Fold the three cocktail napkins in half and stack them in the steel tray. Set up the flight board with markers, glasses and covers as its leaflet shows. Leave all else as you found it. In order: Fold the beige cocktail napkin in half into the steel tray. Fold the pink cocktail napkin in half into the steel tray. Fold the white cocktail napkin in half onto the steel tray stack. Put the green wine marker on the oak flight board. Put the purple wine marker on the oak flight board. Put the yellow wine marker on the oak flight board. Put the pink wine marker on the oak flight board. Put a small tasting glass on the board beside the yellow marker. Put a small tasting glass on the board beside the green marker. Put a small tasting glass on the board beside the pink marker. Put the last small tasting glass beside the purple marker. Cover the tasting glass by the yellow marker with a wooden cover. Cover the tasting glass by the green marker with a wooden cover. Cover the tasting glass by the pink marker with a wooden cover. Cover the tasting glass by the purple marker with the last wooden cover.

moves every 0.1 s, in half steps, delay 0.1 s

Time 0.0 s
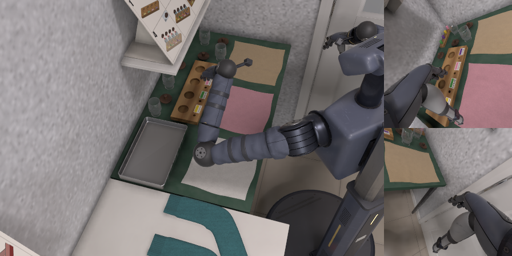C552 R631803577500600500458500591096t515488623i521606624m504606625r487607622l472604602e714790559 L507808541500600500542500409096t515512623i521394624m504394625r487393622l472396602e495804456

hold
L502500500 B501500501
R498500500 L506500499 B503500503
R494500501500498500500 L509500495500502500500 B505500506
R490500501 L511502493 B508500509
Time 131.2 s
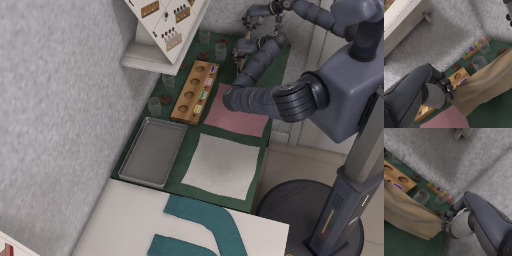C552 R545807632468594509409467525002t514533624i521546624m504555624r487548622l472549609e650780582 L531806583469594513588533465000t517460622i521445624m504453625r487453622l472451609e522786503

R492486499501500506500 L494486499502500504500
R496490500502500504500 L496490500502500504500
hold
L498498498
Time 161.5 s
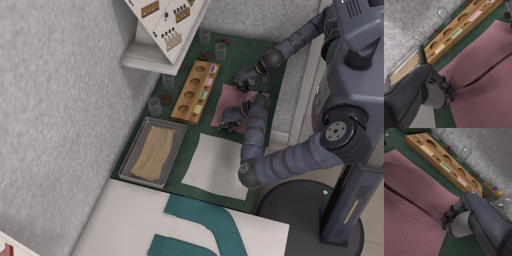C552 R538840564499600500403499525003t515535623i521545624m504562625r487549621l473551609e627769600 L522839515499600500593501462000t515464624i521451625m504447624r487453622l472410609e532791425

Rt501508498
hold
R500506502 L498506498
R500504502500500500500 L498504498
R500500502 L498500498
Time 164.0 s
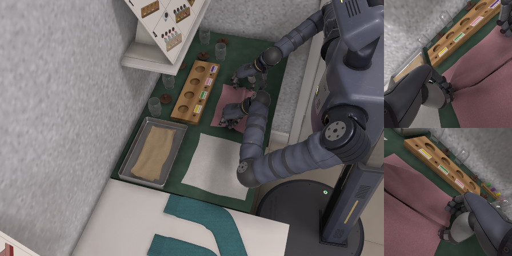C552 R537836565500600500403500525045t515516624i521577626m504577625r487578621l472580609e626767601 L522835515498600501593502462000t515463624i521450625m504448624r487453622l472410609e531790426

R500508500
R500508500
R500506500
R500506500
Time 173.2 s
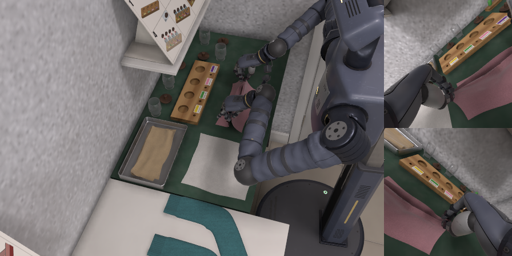C552 R535821565488599503404488524001t515538624i521551626m504555624r487548621l472550609e627755606 L520821515488599504593513464000t515463624i521450625m504448624r487453622l472410609e528787426

R491472493503500506500 L489474493501498506500
R489474493501500508500 L487474492503500506500
R487476492501500508500 L485474490503500506500
R485478490501500506500 L483476490501500506500
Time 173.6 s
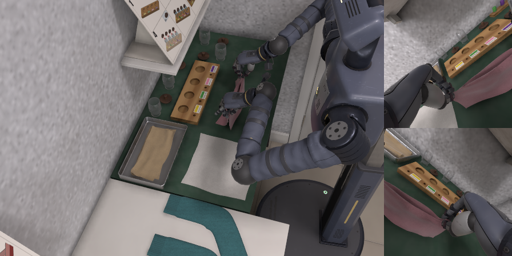C552 R533815564483598504404482523000t515538624i521551626m504555625r487547621l472549609e626753606 L518815514483598506592518465000t515463624i521450625m504448624r487453622l472410609e526785425

R483478488501500506500 L483478490501500506500
R481478488501500506500 L481480488503500506500
R481480488503500506500 L481480486503500506500
R481480488503500506500 L481480486501500506500
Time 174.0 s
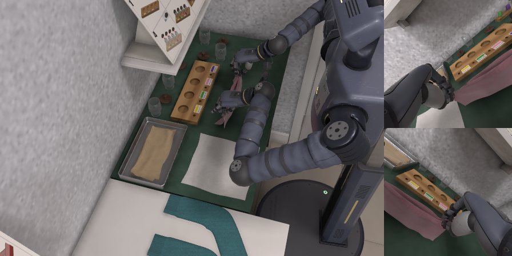C552 R529810562478597505405477523000t515538624i521551626m504555625r487547621l472549609e625758605 L514810512479597508591523466000t515463624i521450625m504448624r487453622l472410609e525783422

R483480488501500508500 L481480488501500506500
R483480488501500508500 L481480488503500506500e490484485
R483482490501500506500 L485482490503500506500
R485484490502500504500 L487486490501500506500
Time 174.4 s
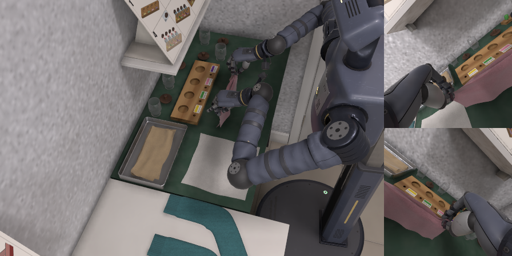C552 R525806559473596507407472523000t515538624i521551626m504555625r487547621l472549609e624765603 L510806509474596510590528466000t515463624i521450625m504448624r487453622l472410609e523780419

R489488493502500504500 L489490491
R492492495 L493490493502500502500
R496496498 L496494498
hold
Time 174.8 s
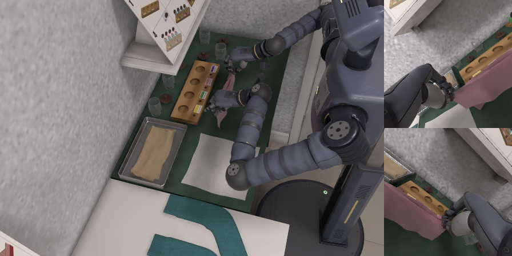C552 R522803558470595507408469522000t515538624i521551626m504555625r487547621l472549609e622768601 L507803507471595511589531467000t515463624i521450625m504448624r487453622l472410609e522779417

hold
hold
hold
hold
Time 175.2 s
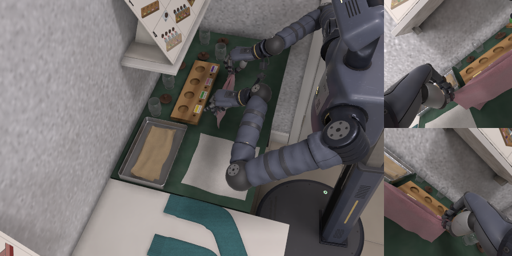C552 R522803558470595507408469522000t515538624i521551626m504555625r487547621l472549609e621769601 L507803508471595511589531467000t515463624i521450625m504448624r487453622l472410609e522779417

hold
hold
hold
hold
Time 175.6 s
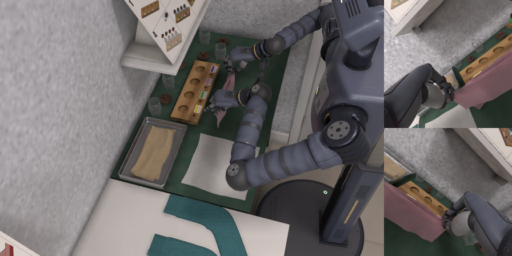C552 R522803558470595507408469522000t515538624i521551626m504555625r487547621l472549609e621769601 L507803508471595511589531467000t515463624i521450625m504448624r487453622l472410609e522779417

hold
hold
R498498496 L496500496
R495498491 L493500489
R490500485500500502500 L490500485500500502500
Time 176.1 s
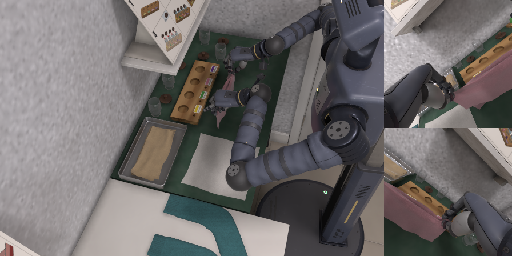C552 R522803557470595507408469522000t515538624i521551626m504555625r487547621l472549609e621769601 L507803507471595511589531467000t515463624i521450625m504448624r487453622l472410609e522778416

R486500480 L488498481
R485500476 L485498476
R481498472502498502500 L481500472
R479498468 L479500470
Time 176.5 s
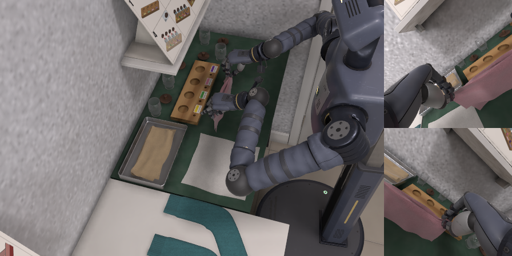C552 R519803553469595507408468522000t515538624i521551626m504555625r487547621l472549609e617776598 L504803503470595511589532467000t515463624i521450625m504448624r487453622l472410609e521778412

R479500468500500502500 L479500468502500502500e498488462
R479500470 L479500468
R479500470 L479498470
R479498470500500502500 L479498471500500502500
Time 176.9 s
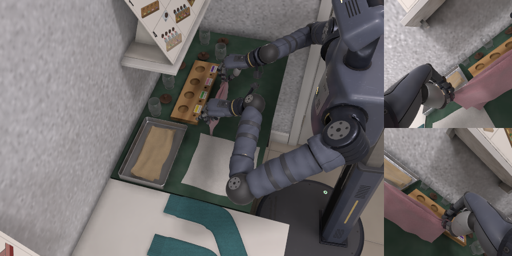C552 R514803546468594508408467522000t515538624i521551626m504555625r487547621l472549609e610785592 L499803496469594512588533467000t515463624i521450625m504448624r487453622l472410609e521776404

R479498470 L479500471
R481500470 L479500470
R481500472502500502500e466518478 L479500468
R479500470e468516478 L479500470502500502500
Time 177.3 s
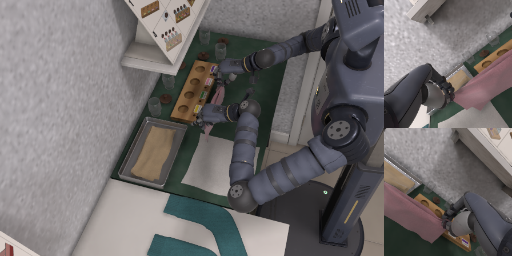C552 R510803539467594508408466522000t515538624i521551626m504555625r487547621l472549609e603792586 L495803490468594511588534467000t515463624i521450625m504448624r487453622l472410609e522775396

R479498470e469520472 L479498470
R479500470500500502500e469520470 L481500470
R481500470 L481500470
R479498470 L479498470500498502500
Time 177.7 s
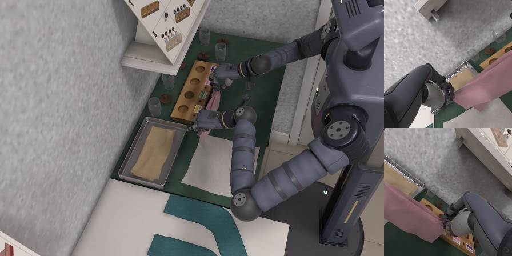C552 R505803533466594508409465522000t515538624i521551626m504555625r487547621l472549609e596795580 L490803483467594512588535467000t515463624i521450625m504448624r487453622l472410609e524773389

R479498470500500502500 L479498470
R479500470 L479500470502500502500e508484469
R481500470 L479500471
R481498470500498502500 L479500470
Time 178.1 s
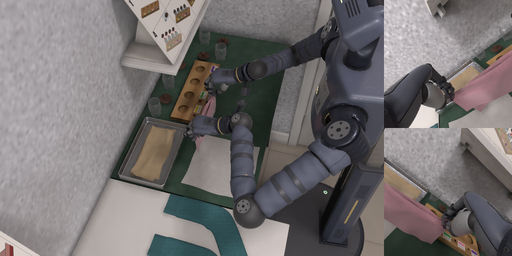C552 R501803526465593508409464522000t515538624i521551626m504555625r487547621l472549609e590799574 L486802477466593512587536468000t515463624i521450625m504448624r487453622l472410609e526770382

R479500470 L479500470
R479500470502500502500 L479500470500500502500
R479500470 L479500470
R481502470 L479502470
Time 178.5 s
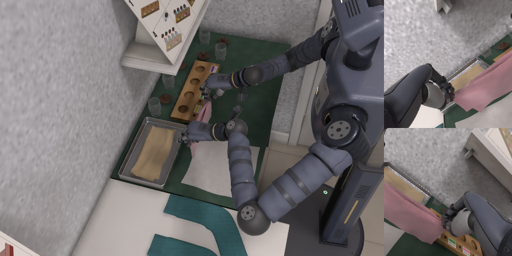C552 R496802520464593509410463521000t515538624i521551626m504555625r487547621l472549609e584801568 L481802470465593513587537467000t515463624i521450625m504448624r487453622l472410609e528768376

R481504472 L479502470
R479506471 L481504472
R479508471 L481504472
R479510471e478500477 L479504471
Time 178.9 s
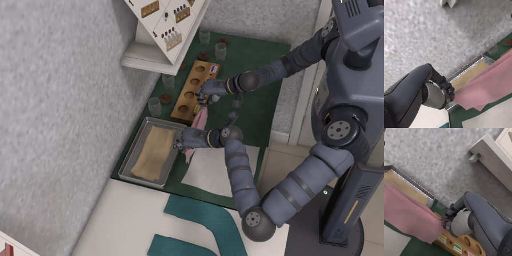C552 R492804514464593509410463521000t515538624i521551626m504555625r487547621l472549609e579802562 L477803464465593513587537467000t515463624i521450625m504448624r487453622l472410609e531766370

R479510471498500500500 L477504471
R481510472 L479506473500500498500
R481512472500500498500 L479506473e506482483
R481512474500500498500 L479506473
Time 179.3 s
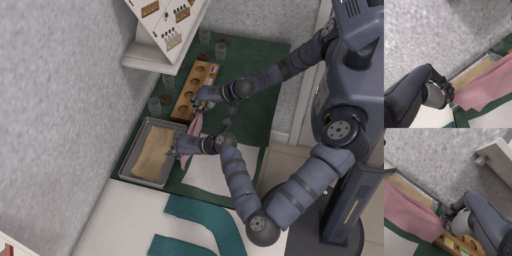C552 R488806507464593508409463521000t515538624i521551626m504555625r487547621l472549609e575803556 L472804458466593513587536467000t515463624i521450625m504448624r487453622l472410609e533764366

R479512473 L479508473498500498500
R479516475498502498500 L479510473
R478516477 L477510475
R476518481500500498500 L476512481500502498500
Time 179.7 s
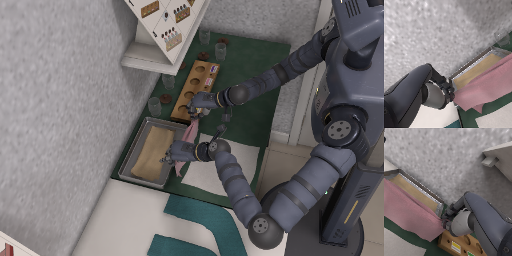C552 R483809502466594508409465522000t515538624i521551626m504555625r487547621l472549609e572803551 L467806452467594512588535467000t515463624i521450625m504448624r487453622l472410609e534761363

R475520485500500498500 L473514487498502496500
R475524491498500496500 L472518495
R474526499498502496500 L474520501498502498500
R475524505498502496500 L473522505498502496500
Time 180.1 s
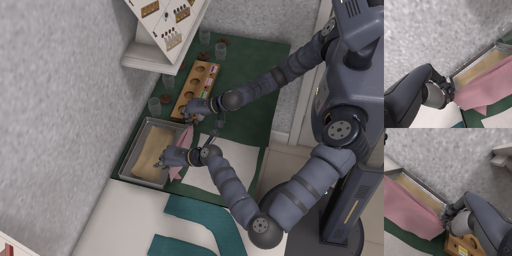C552 R478814499468595508408467523000t515538624i521551626m504555625r487547621l472549609e569803546 L462810450469594512588533466000t515463624i521450625m504448624r487453622l472410609e534761363

R475522505 L471520507
R473520507498502498500e486492498 L471518509498502496500
R471518509498502496500 L469514511
R471514509498502496500 L467508510498502498500
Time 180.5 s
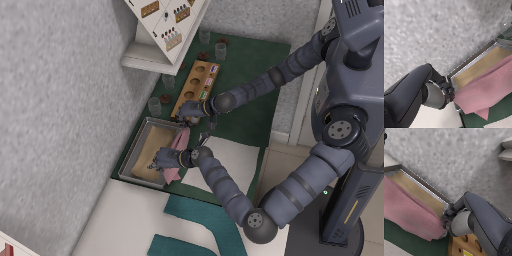C552 R472819500471595507408470524000t515538624i521551626m504555625r487547621l472549609e567802545 L456814451473596511589530464000t515463624i521450625m504448624r487453622l472410609e531762367

R471510509498502498500 L467508510498502498500
R471506507500504498500 L465506510498504498500
R473506507500504498500 L465504510e479488524
R471504509498504498500 L465502510500504498500
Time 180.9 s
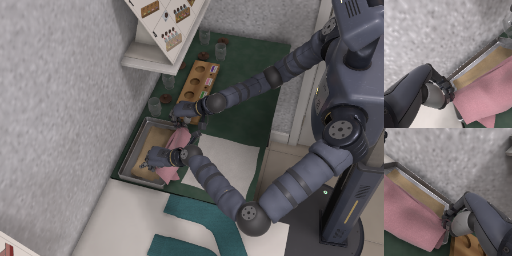C552 R466821502473596508408472527000t515538624i521551626m504555625r487547621l472549609e563800543 L448816454474596510588528462000t515463624i521450625m504448624r487453622l472410609e527762372

R471504509 L467502510500504498500
R471504509500504498500 L466502512498504498500
R471504509500504498500 L464500512498502498500
R471502509498504498500 L465502510500502498500
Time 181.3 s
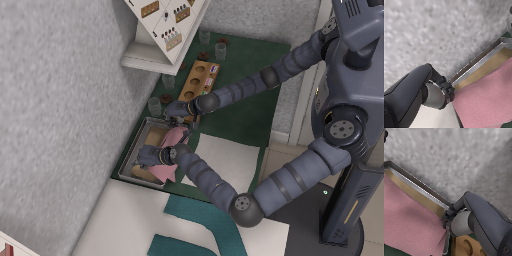C552 R460822504475597508408474529000t515538624i521551626m504555625r487547621l472549609e559797541 L441816456476597510588526459000t515463624i521450625m504448624r487453622l472410609e523759378

R473504507 L465504510498504498500
R471502507500502498500 L465502510
R471504509500504498500 L467500510500504498500
R475502507 L471502509500504498500
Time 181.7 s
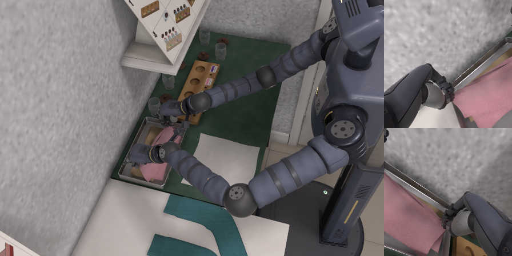C552 R453823506477597508408476531000t515538624i521551626m504555625r487547621l472549609e555794539 L433817458478597510587524457000t515463624i521450625m504448624r487453622l472410609e519758385

R481504506500502500500 L475502507
R485502504500502498500 L483502504
R490500503 L487498505
R494500501 L492498501498500500500
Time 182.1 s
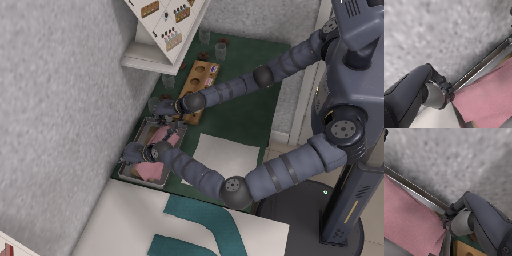C552 R449824507478597508408477533000t515538624i521551626m504555625r487547621l472549609e552792536 L428818460479597510587523456000t515463624i521450625m504448624r487453622l472410609e516757390

hold
hold
hold
L502500500
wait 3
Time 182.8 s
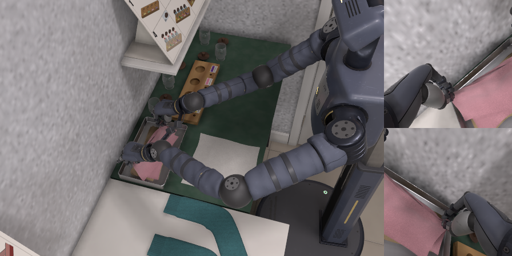C552 R449824507478597508408477533000t515538624i521551626m504555625r487547621l472549609e552791536 L428817460479597510587523456000t515463624i521450625m504448624r487453622l472410609e516757391

hold
R502498500 L502498500
R504496500 L506498499
R506496501 L510496499502498500500
R508496499500498500500 L512494497
R508494499500496502500 L515494496500496500500
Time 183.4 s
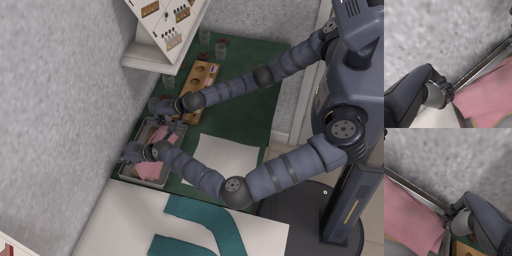C552 R450823507478597508408477533000t515538624i521551626m504555625r487547621l472549609e552791536 L429817460479597510587523457000t515463624i521450625m504448624r487453622l472410609e516757390

R510494501500496502500 L517494496500496500500
R510494501500494500500 L520494498502496500500
R510494501500494500500e504500519 L521494496502494500500e506498483
R510492501500494502500 L521496496500494500500
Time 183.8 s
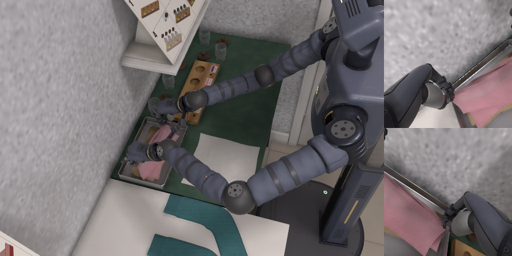C552 R451822507477597507407476529000t515538624i521551626m504555625r487547621l472549609e554793539 L433816459479597510588524459000t515463624i521450625m504448624r487453622l472410609e518757386

R510494501 L520496498500494502500
R510496501500494500500 L520498498500494502500
R510496501500494500500 L520498498500494500500
R510496501500494500500 L520496498500494500500
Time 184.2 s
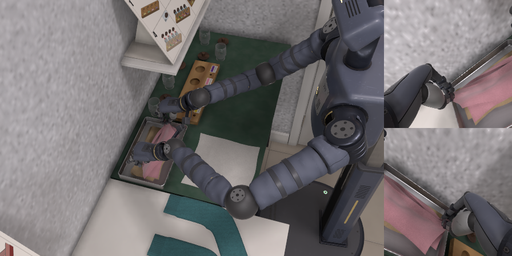C552 R453821507476597506406475525000t515538624i521551626m504555625r487547621l472549609e555793542 L437815458477597509590524464000t515463624i521450625m504448624r487453622l472410609e520758383

R510496501500494500500 L520498498500494500500
R508496501500492500500 L521500496500494500500
R508498501500492502500 L520500498500494500500
R508498501500494502500 L520500498500494500500
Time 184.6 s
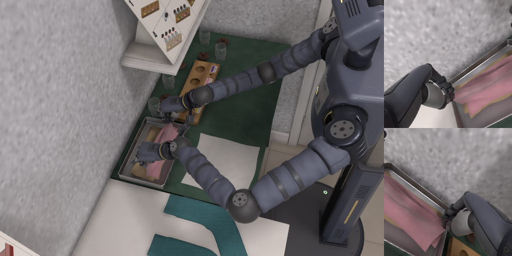C552 R455820507476597505405475521000t515538624i521551626m504555625r487547621l472549609e556794544 L441815457477597508591525468000t515463624i521450625m504448624r487453622l472410609e521759381

R510496501500494500500 L520500498500494500500
R508496501500494500500 L520500498500492502500
R508498501500494500500 L518498498502494502500
R508498501500494500500 L516500498500494500500
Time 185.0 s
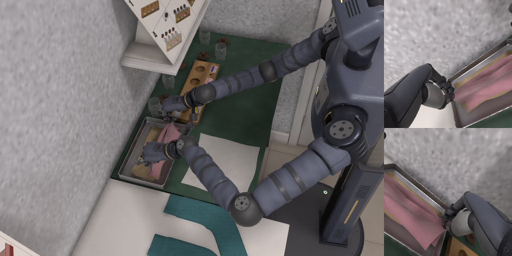C552 R457819507475597504405475517000t515538624i521551626m504555625r487547621l472549609e558794547 L446815457475597507593526473000t515463624i521450625m504448624r487453622l472410609e523761379

R508498501500494500500 L514500498
L512500501500498500500
R504498500500498502500 L508500499
L504500498500498500500
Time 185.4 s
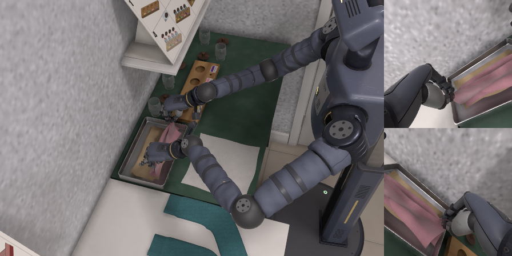C552 R458819508475597503404475513000t515538624i521551626m504555625r487547621l472549609e559795549 L448815457475597507593526475000t515463624i521450625m504448624r487453622l472410609e524762378

hold
hold
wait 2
L502498500
R500498500 L502496500
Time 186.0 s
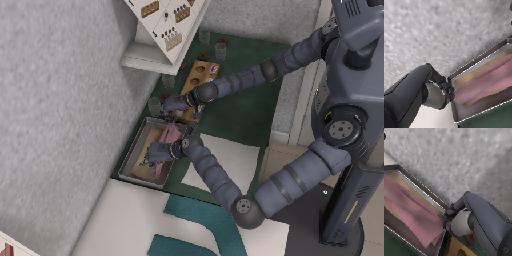C552 R459819508474597503404474513000t515538624i521551626m504555625r487547621l472549609e560795549 L449815457475597507594525476000t515463624i521450625m504448624r487453622l472410609e524762378

R500496500500498500500 L502494498
R498496498 L500494498500498500500
R498494498500498498500 L502492498
R500494498 L502490498500498500500
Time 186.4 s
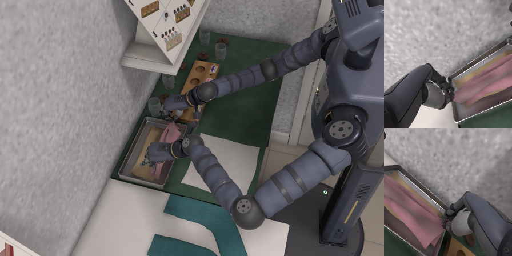C552 R458818507474597503404474512000t515538624i521551626m504555625r487547621l472549609e559795549 L449814456475597506594526476000t515463624i521450625m504448624r487453622l472410609e524762377

R500494498502498500500 L502488496
R500494498 L502490496500498500500
R500494500500498500500 L502492496e498490496
R500496500 L502494498500498500500
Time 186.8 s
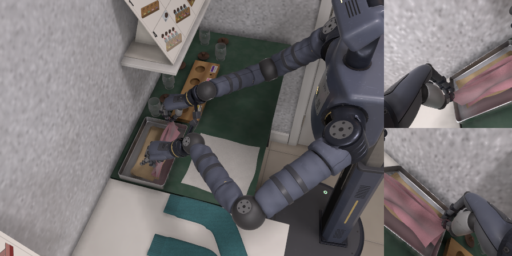C552 R458817507474597503404474511000t515538624i521551626m504555625r487547621l472549609e559794549 L449812456475597506594526477000t515463624i521450625m504448624r487453622l472410609e524761377

R498498500500498500500 L502494500
R500498498 L502496500
hold
L500498500
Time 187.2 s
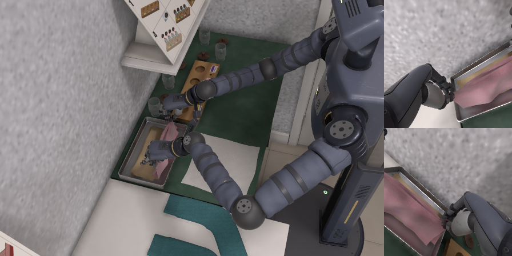C552 R458817507474597503404474510000t515538624i521551626m504555625r487547621l472549609e558794549 L450810456475597506594526478000t515463624i521450625m504448624r487453622l472410609e524760376

hold
hold
hold
hold
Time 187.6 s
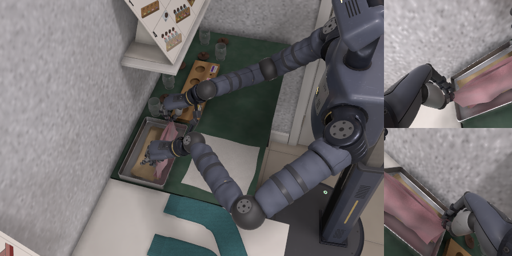C552 R458817507474597503404474510000t515538624i521551626m504555625r487547621l472549609e558794549 L450810455475597506594526478000t515463624i521450625m504448624r487453622l472410609e524760376

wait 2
R500500502 L500502500
R498502502 L498504502
R498502504500502498500 L498508504
R498504504 L495512506
R496504504500502498500 L493514505500502500500
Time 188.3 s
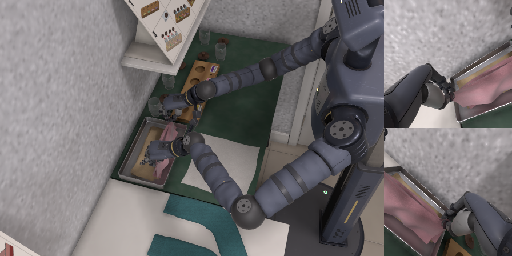C552 R458817507475597503404475510000t515538624i521551626m504555625r487547621l472549609e558794549 L449811456475597506594526478000t515463624i521450625m504448624r487453622l472410609e524760377

R494506503 L491514505498502498500
R494506503500504500500 L489514507498502498500
R494508503498504498500 L487514507500504498500
R494508503498504498500 L485514504
